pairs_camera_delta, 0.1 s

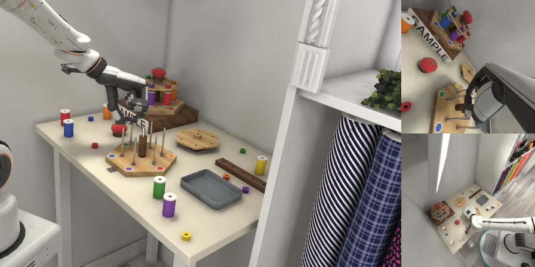R -201 -28 1193, 22 95 20, 73 -30 61, 0, tips 25 55 154, 27 77 156, 9 64 89, -15 60 80, -31 59 73. Camera 587, 12 -91 -41

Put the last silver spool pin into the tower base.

position x=+0 y=+3 z=+2 rotation rx=+1.7 ry=+0.1 rz=+0.3 grip=+1 thumb thumb_x=+1 thumb_y=+5 thumb_z=-2 index index_x=+1 index_y=-6 index_z=-3 middle middle_x=+0 middle_y=+0 middle_z=+0 ring ring_x=+0 ring_y=+0 ring_z=-1 little little_x=+1 little_y=+0 little_z=+0
